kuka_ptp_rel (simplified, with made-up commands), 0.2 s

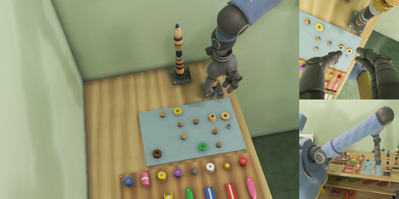R joints -7 124 -11 122 -57 18 -77, 507 -617 140, -1 -1 -100, -92 -40 1, 37, tips 0 -31 177, 15 30 178, -15 29 178. Torso joints 569. Base. Camera 696 201 1220, 5 -60 -80, -99 6 -11

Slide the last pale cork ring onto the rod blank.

PTP_REL {A1 -1.87, A2 -0.43, A3 0.10, A4 1.29, A5 1.35, A6 -1.99, A7 -6.88}
GRIP(38.0)
